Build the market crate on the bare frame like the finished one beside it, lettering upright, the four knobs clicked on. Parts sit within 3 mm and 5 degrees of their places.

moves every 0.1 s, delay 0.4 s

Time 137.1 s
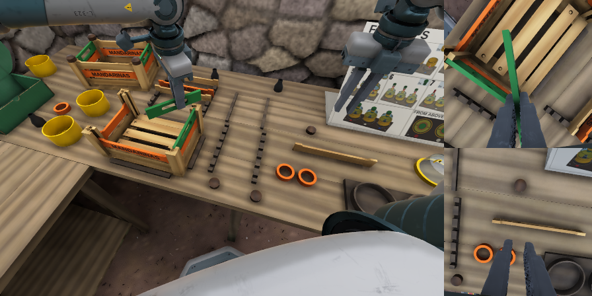C555 R579589344500600500596500472018e650546305 L461598361493600507441490580007e393521308 E482554

L418499512501475503500
L429508509501479503500
L445517507501484502500
L467521503501489502500
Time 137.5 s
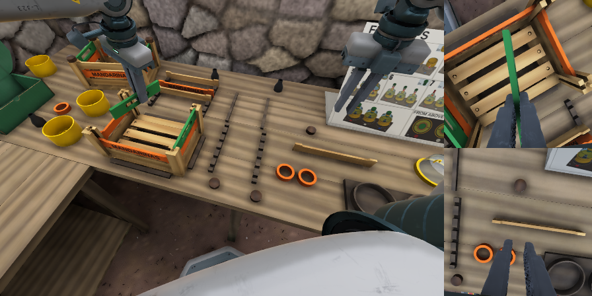C554 R579589344500600500596500472018e650546305 L433596365487599505416486553007e380520300 E482554

L484520501e498508501
L495512499500497501500e502504503
hold
L500501499
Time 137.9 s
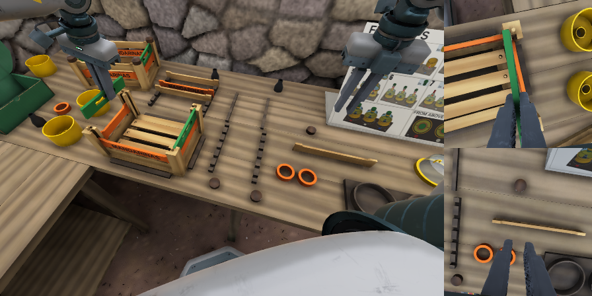C554 R579589344500600500596500472018e650546305 L410600369484599503406484531007e374524296 E482554

hold
hold
hold
L501500499
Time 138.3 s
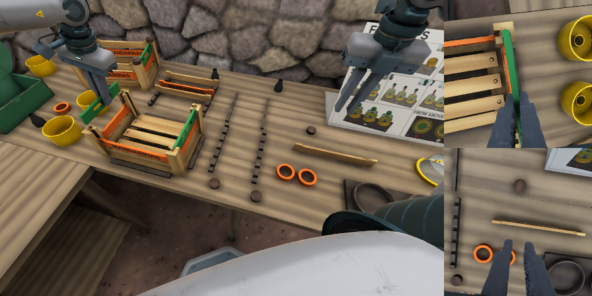C555 R579589344500600500596500472018e650546305 L408604369482598502405483527007e374525296 E482554

L501502499
L501506499
L500509499
L500508500501501500500
L500505500
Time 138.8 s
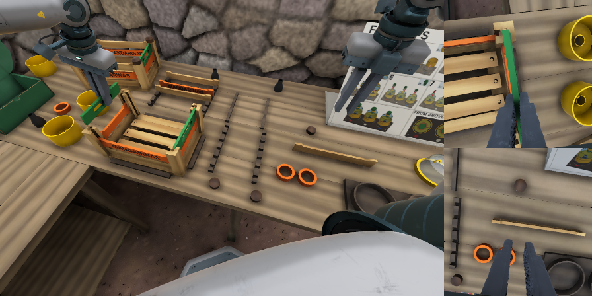C555 R579589344500600500596500472018e650546305 L408604369483598502405483527007e374525297 E482554

L500502500502500500500
L500501499502500499500
L501501499502500497500
L501501498500500495500
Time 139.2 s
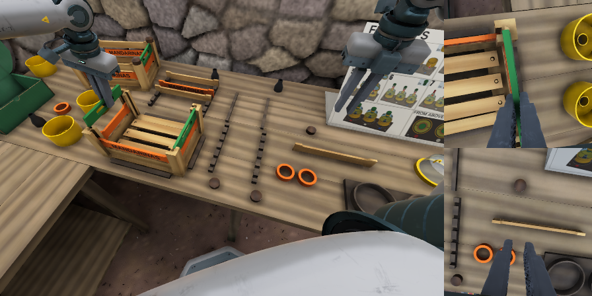C555 R579589344500600500596500472018e650546305 L408607369483598502406483528007e374526297 E482554

L500502498499500492500
L499504498497500490500
L498507498497500489500
L498509499497500490500
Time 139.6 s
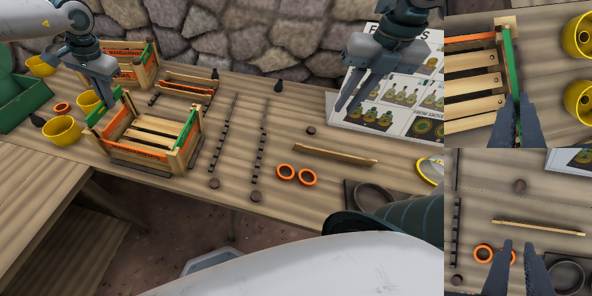C554 R579589344500600500596500472018e650546305 L408608370484599504405484528007e372527296 E482554

L499514499498500493500
L499519499
L500518499
L499514499
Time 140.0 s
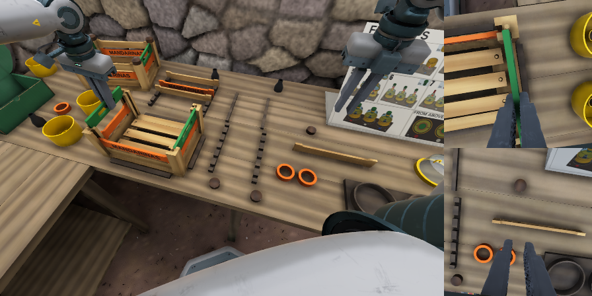C555 R579589344500600500596500472018e650546305 L408610369495600501404495528007e370531295 E482554

L499508498
hold
hold
hold
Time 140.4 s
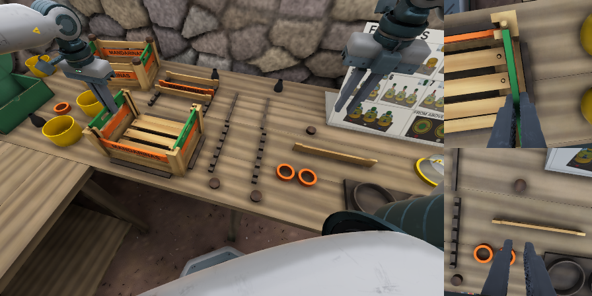C555 R579589344500600500596500472018e650546305 L408616370500600499404500528007e369535295 E482554

L500500499500500500511
hold
hold
hold
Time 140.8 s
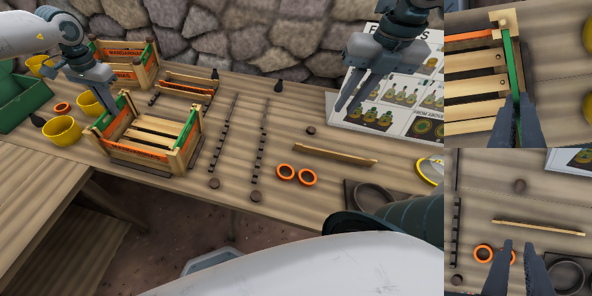C554 R579589344500600500596500472018e650546305 L408617369500600500404500528007e369536295 E482554

L499499499
hold
hold
R502496498501505500508 L499488498
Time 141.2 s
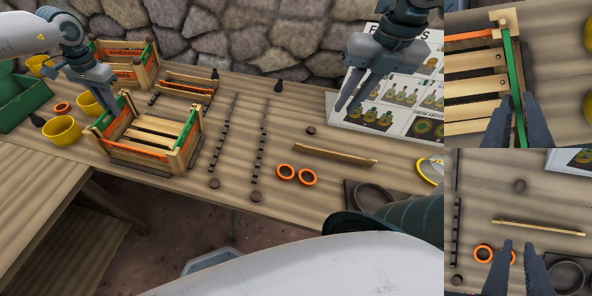C554 R579589344500600500596500472018e650546305 L408617370500600500404500528018e369536295 E482554

R505495498501510500500 L499476496
R510504496502520500500 L495457487
R513516495502528499500 L490448473
R514526494503534498500 L481451453e472472461
R513528495503537498500 L474463436e462478447
R512528495503538498500 L469475425e458486439
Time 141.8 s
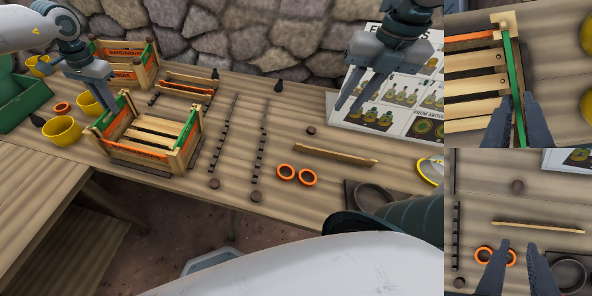C555 R581589344500600501593500463026e651546303 L408611368500600500404500528018e368533293 E482554

R511527496503538497500 L468482421e458494434
R511527496502538497500 L468484420e461497430
R511526496502538497500 L468485420
R511527496501538497500 L468485420
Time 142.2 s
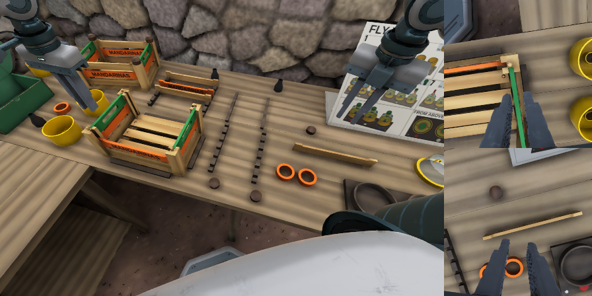C554 R586598343503600503570500428026e654549297 L401597351500600501404500528018e356524277 E482554

R510527495501538497500 L468485420
R509529495501537497500 L468485420
R509529495501536497500 L468485420
R507529496500532497500 L468486420
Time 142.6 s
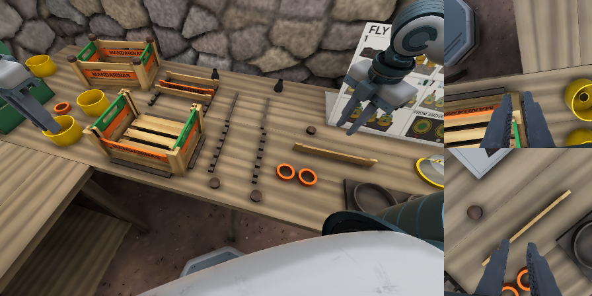C554 R589606342507600503537500407026e655550295 L391592328500600501404500528018e346524259 E482554

R505527497500526497500 L469489422
R503522498500518498500 L473497431
R502516499500512499500 L478505443499500500500
R501509499 L485512461
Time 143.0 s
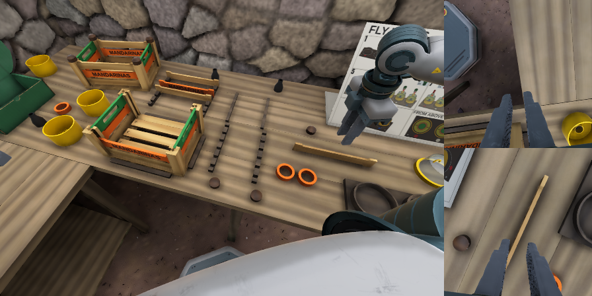C554 R593618341512599499490500401026e656551294 L379586298500600501404500528018e337530225 E482554

L492514477
L497510490
hold
hold
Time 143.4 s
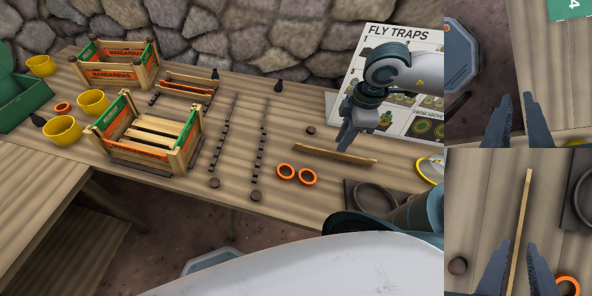C554 R594624341513599496472500404026e655552296 L371587279500600501404500528018e336540204 E482554

L500500499
hold
hold
R500500499
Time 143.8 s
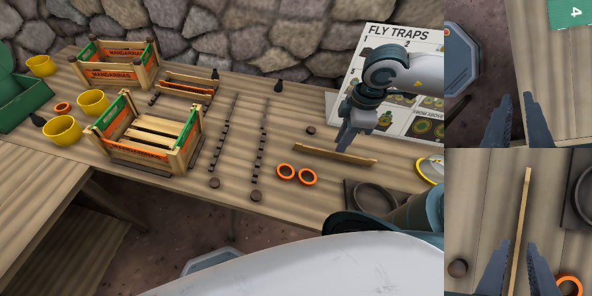C554 R594625341513599496472500404026e655552296 L371589276500600500404500528018e336542201 E482554

hold
R501501499
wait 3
R500510499
R499520499
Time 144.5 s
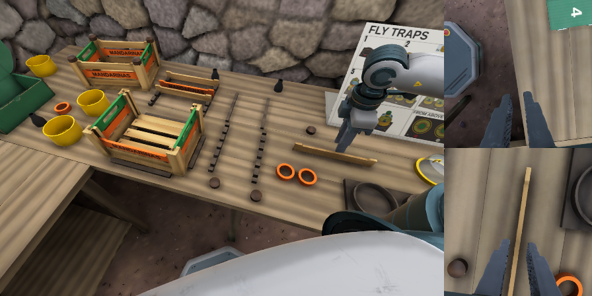C554 R594625341513599496472500404026e655552296 L370590276500600500404500528018e336542201 E482554

R499530499
R499532500501500500500
R500527499
R500519499
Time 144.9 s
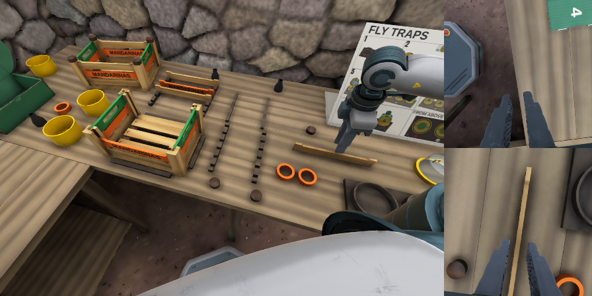C554 R594628341513599496472499404026e655552296 L370590276500600500404500528018e336542201 E482554

R500510499
hold
hold
R500499499500500500474
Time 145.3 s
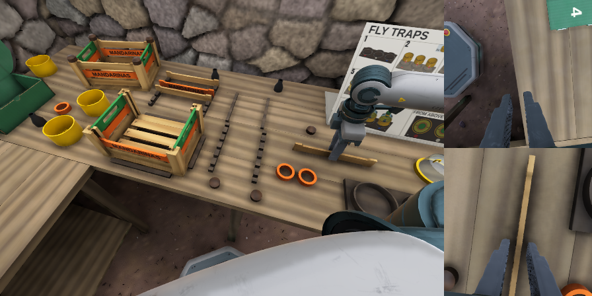C554 R593637341513599496472500404026e654553298 L370590276500600500404500528018e336542201 E482554

hold
hold
hold
hold
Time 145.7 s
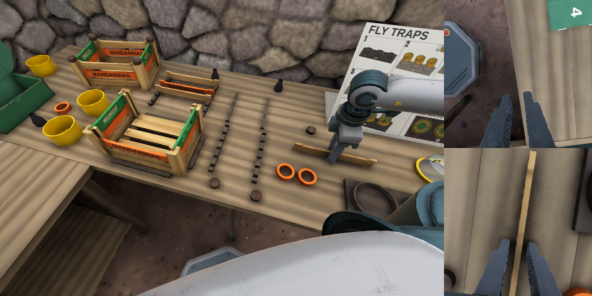C554 R593639341513599496472500404018e654553298 L370590276500600500404500528018e336542201 E482554

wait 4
R501499500
hold
hold
R500499499
hold
hold
R500490499
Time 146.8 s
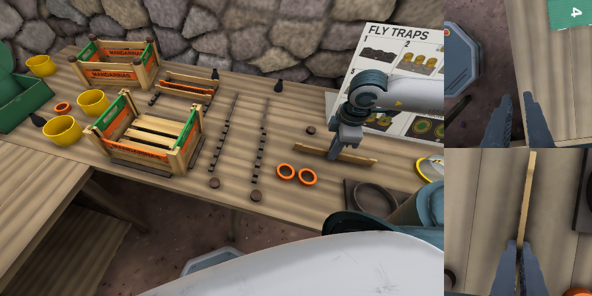C554 R593639341513599496472500404007e654553298 L370590276500600500404500528018e336542201 E482554

R499480499
R492466499
R481457498501500499500
R460456498e483495535 Le501500501
R441462497501500499500
R427469497501500499500
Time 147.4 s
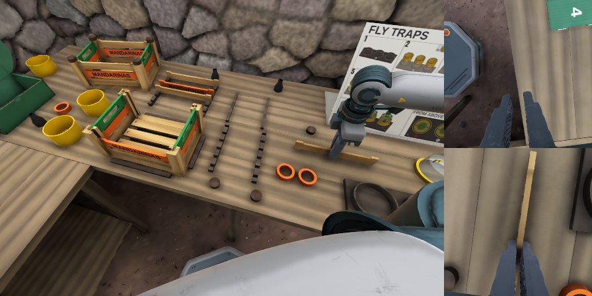C554 R593633341513599496472500404007e654553297 L370590276500600500404500528018e336542201 E482554

R421475496502500499500
R419478496
R419479496502500500500e427486575
R419479496502500500500
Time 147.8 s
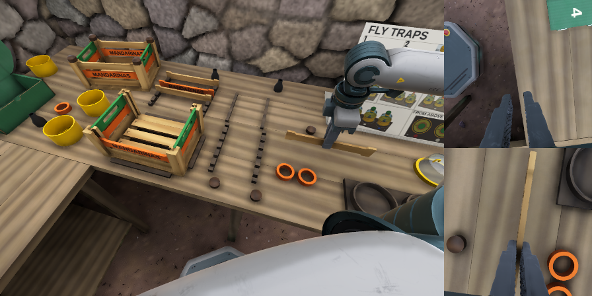C554 R576620340514599498472502404007e646551313 L370590276500600500404500528018e336542201 E482554

R419480496503500500500
R419480496
R419480496503500500500
R419479496503500500500e407482537
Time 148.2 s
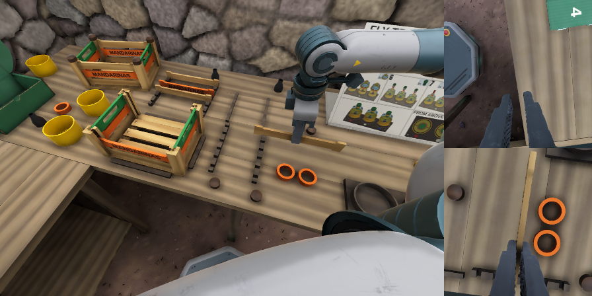C554 R552614339515599500472504404007e630549333 L371590276500600500404500528018e336542201 E482554

R420479496503500499500e408479529
R420479496e410468518
R420480496503499500500e412464509
R420480497503499500500e414467502
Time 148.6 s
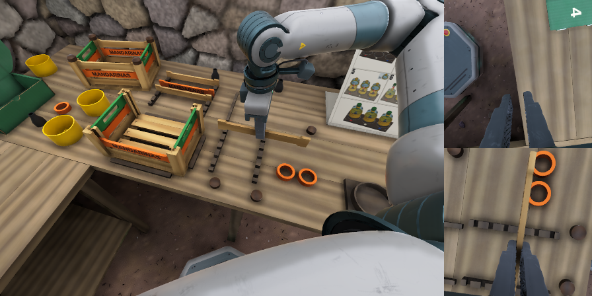C554 R521606338517599504472508404007e592542356 L371590276500600500404500528018e336542201 E482554

R420479497503499500500
R420479497503500500500
R420480497
R419481496503500501500e422476480
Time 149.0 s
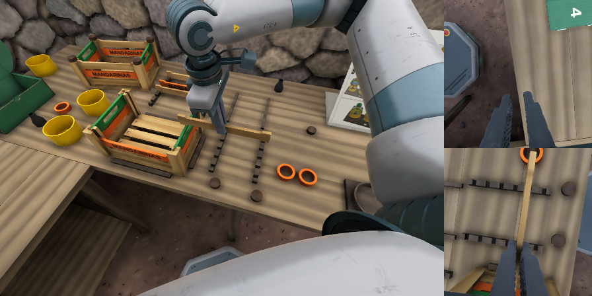C554 R494599337518598507473511404007e562530361 L371590276500600500404500528018e337542201 E482554

R419484497503500501500e424475474
R420492497e424483471
R425504498503499500500
R441520499
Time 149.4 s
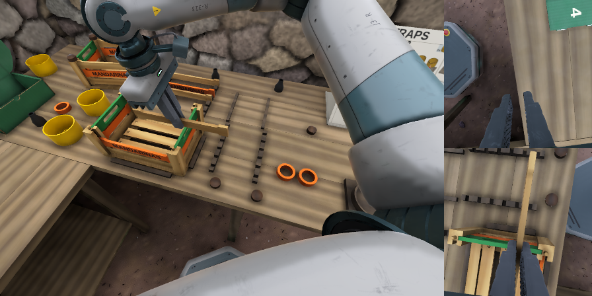C554 R466593336519598509473514405007e534524357 L371590276500600500404500528018e337542201 E482554

R460532500
R480532500
R493525501501500501500
R500514500 L502498499
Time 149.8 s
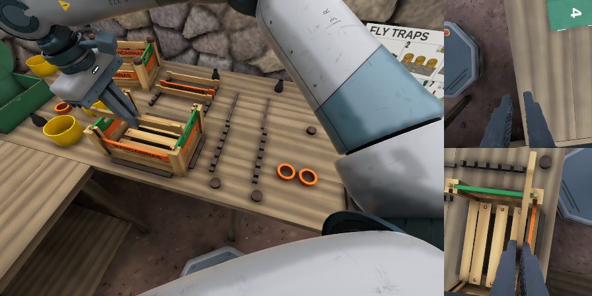C554 R441593336521597511473517405007e510522348 L371590276500600500404500528018e337542201 E482554

R501506500
hold
hold
hold
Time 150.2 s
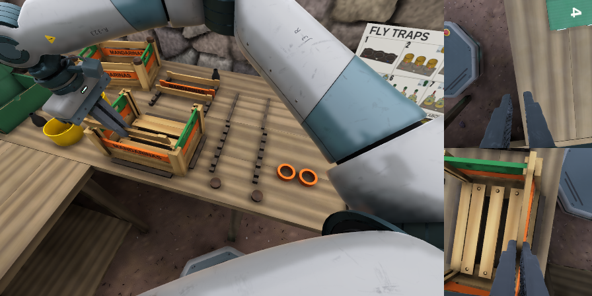C554 R435603335520597512473518405007e504527346 L371590276500600500404500528018e337542201 E482554

hold
hold
R502499499
R503499499
hold
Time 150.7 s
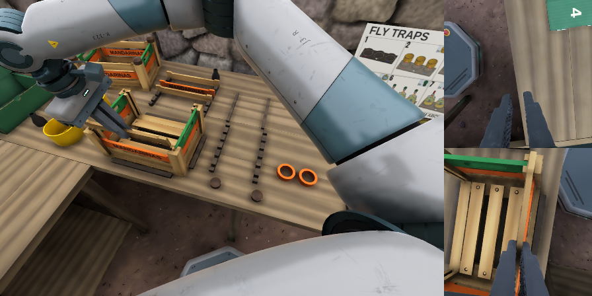C554 R435603336520597513473518405007e504528347 L371590276500600500404500528018e337542201 E482554

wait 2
R501504499
R501510499
R500511499500500501500
R500508499
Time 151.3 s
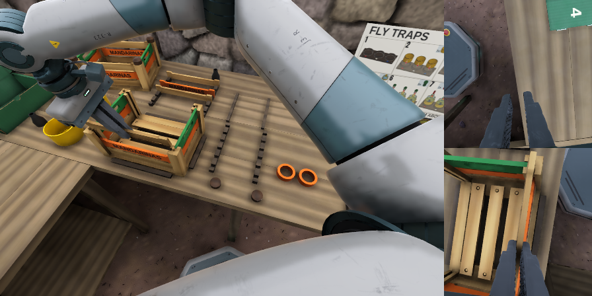C554 R435603336520597513473518405007e505528347 L371590276500600500404500528018e337542201 E482554

R499504499
R500502499500500502500
R500501498499500502500
R501501498497500502500
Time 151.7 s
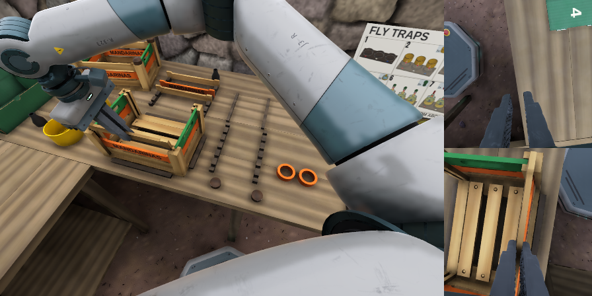C554 R435607336519597512473517405007e504530347 L371590276500600500404500528018e337542201 E482554

R502501499493500503500
R502503500490500503500
R502506500489500503500
R502509501490500503500
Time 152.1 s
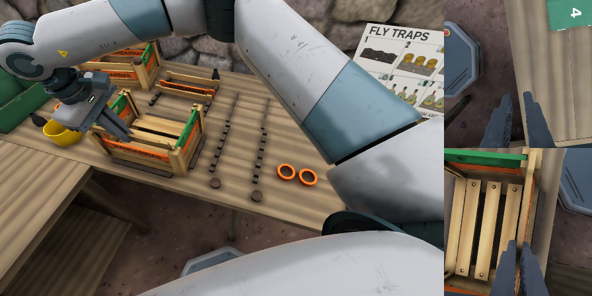C554 R435607335518598511473516405007e505530348 L371590276500600500404500528018e337542201 E482554

R502514500493500502500
R502518500
R502518499
R501514500
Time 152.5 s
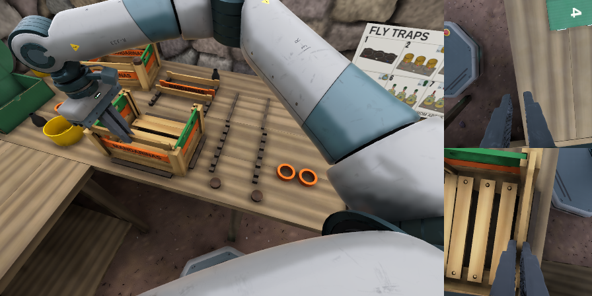C554 R435609335514599500472504404007e509535351 L371590276500600500404500528018e337542201 E482554

R501509499
hold
hold
R502499500
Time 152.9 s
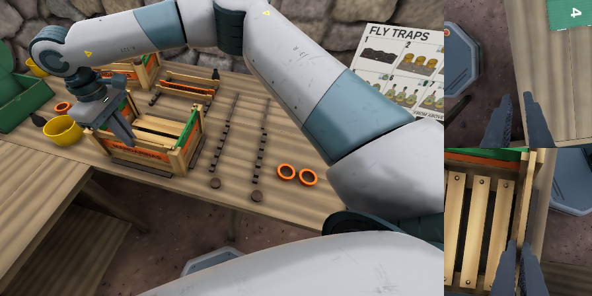C554 R435615336514599497472500404007e510540352 L371590276500600500404500528018e337542201 E482554

hold
hold
R502499499500500500511
hold
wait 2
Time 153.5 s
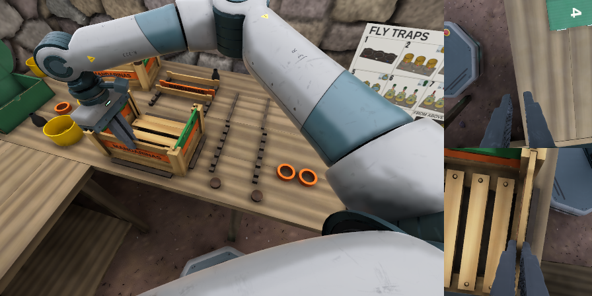C554 R435616336513599497472500404007e510540352 L371590276500600500404500528018e337542201 E482554

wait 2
R501489500
R503478500 L502498500500500500534
R512461500500500501500 L507491501
R525452500 L516485505
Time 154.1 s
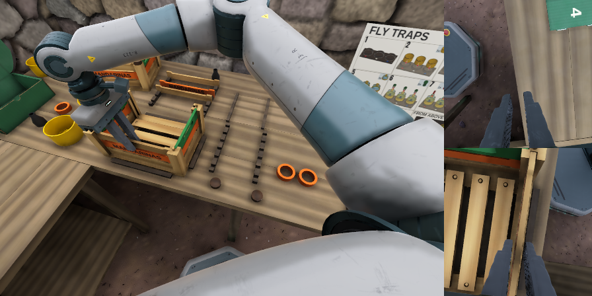C554 R435616336513599497472500404018e510540352 L371590276500600500404500528018e337542201 E482554

R546456502500500501500 L536486513e499476530
R563467504500500501500 L556493521
R575479505500500501500 L570503526
R579485505500500502500 L576511528
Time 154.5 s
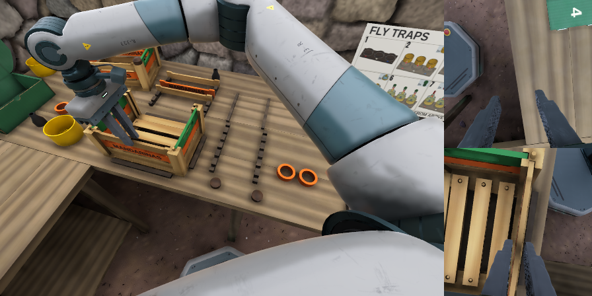C554 R438606336513599497472500404018e514534353 L373588277500600500404500528052e337541203 E482554

R580488504 L578517527e513467580
R580490503500500501500 L578519525e520468584
R580490503500500501500 L579519524e528471589
R581490503500500502500 L580519523e536476593
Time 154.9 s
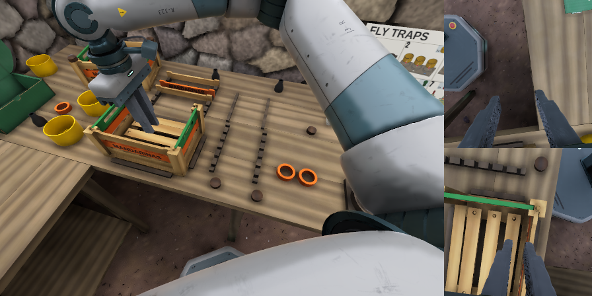C554 R457598337511599497472500404018e529529357 L389587283499600500404499528052e337533215 E482554

R581490504 L581519522e544481594
R581490504500500501500 L582519520e552485592
R581490504500500501500 L582519518e560490589
R580490504501500502500 L582519516e567494584
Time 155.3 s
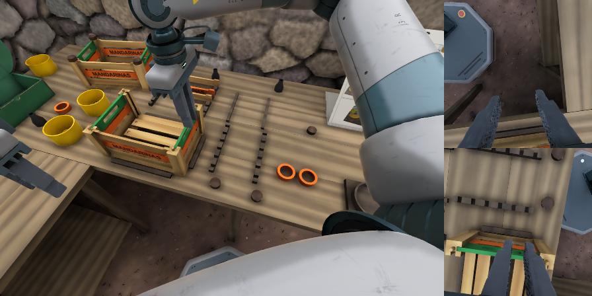C554 R486593339508600498473500404018e564527360 L418594293499600500404499528052e346518252 E482554

R580490504 L582519514e572499578
R580490503500500502500 L583519512e577503571
R579489503 L583519509e580506564
R579489503500501501500 L583519507e582509556
